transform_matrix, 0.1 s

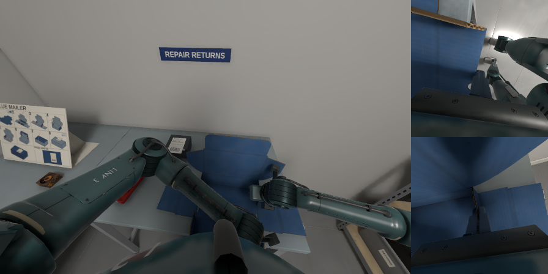R 403 -168 49, 43 -1 -90, -3 -100 0, 2. L 217 -73 7, -1 -1 -100, -100 4 1, 0. Base. Head 7 40. Camera 112 11 579, 76 9 -64, 12 -99 0
right matrix: 0.904 -0.025 0.428 0.403 -0.024 -1.000 -0.009 -0.168 0.428 -0.002 -0.904 0.049; gripper: 0.002
left matrix: -0.037 -0.999 -0.014 0.217 -0.999 0.037 -0.007 -0.073 0.008 0.014 -1.000 0.007; gripper: 0.000
base: 0.000 0.000 0.000
head: 0.119 0.701

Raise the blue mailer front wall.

right matrix: 0.909 -0.019 0.417 0.399 -0.019 -1.000 -0.003 -0.168 0.417 -0.005 -0.909 0.042; gripper: 0.003
left matrix: -0.034 -0.999 -0.005 0.225 -0.999 0.034 -0.009 -0.074 0.009 0.005 -1.000 0.017
